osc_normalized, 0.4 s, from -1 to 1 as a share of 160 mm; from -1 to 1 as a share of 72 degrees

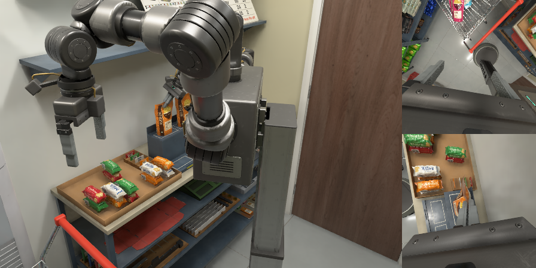R 454 -545 1168, 53 25 -81, 81 -42 40, 2. L 296 447 1474, 0 0 -100, 0 -100 0, 110. Base. Camera -71 1017 1822, 19 -87 -45, -98 -21 0

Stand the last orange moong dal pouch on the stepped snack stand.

[0.002, 0.002, -0.052, 0.001, 0.002, 0.000, 0.24, 0.000, 0.000, 0.000, 0.000, 0.000, 0.000, -1.00, 0.000, 0.000, 0.000]
